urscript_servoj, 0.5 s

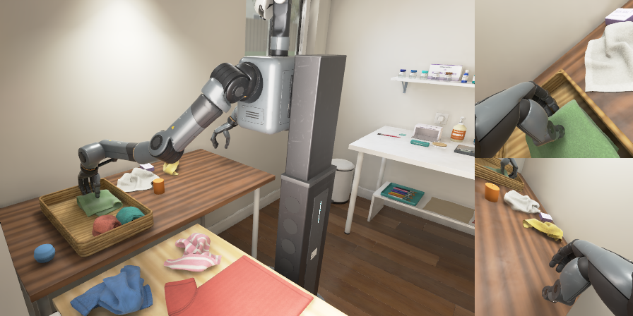R joints 3 36 -24 115 33 -62 3, 514 -183 861, 0 1 -100, 85 53 0, 39, tips 17 19 124, 26 75 125, 6 75 125, -15 75 121. L joints 24 34 -6 57 42 -52 -11, 621 468 780, -11 0 -99, -99 4 11, 28, tips 18 -24 123, 25 -68 124, 6 -68 124, -15 -69 121. Torso joints 723. Base. Camera -560 910 1378, 61 -70 -36, -75 -66 2
servoj([0.0441, 0.6292, -0.4231, 2.0027, 0.5765, -1.0765, 0.0454]) # right
rq_move(151) # right
set_thumb([0.017, 0.019, 0.124]) # right
set_index([0.026, 0.075, 0.125]) # right
set_middle([0.006, 0.075, 0.125]) # right
set_ring([-0.015, 0.075, 0.121]) # right
servoj([0.4129, 0.5998, -0.1128, 1.0026, 0.7263, -0.9128, -0.1895]) # left
rq_move(182) # left
set_thumb([0.018, -0.024, 0.123]) # left
set_index([0.025, -0.068, 0.124]) # left
set_middle([0.006, -0.068, 0.124]) # left
set_ring([-0.015, -0.069, 0.121]) # left
set_torso([0.723])
set_base([0.000, 0.000, 0.0000])

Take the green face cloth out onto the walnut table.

set_index([0.026, 0.074, 0.125]) # right
servoj([0.3473, 0.6059, -0.0773, 1.1051, 0.7262, -0.8821, -0.1803]) # left
rq_move(165) # left
set_thumb([0.017, -0.021, 0.123]) # left
set_index([0.026, -0.072, 0.125]) # left
set_middle([0.006, -0.071, 0.124]) # left
set_ring([-0.015, -0.073, 0.121]) # left
set_base([0.000, 0.000, -0.0001])
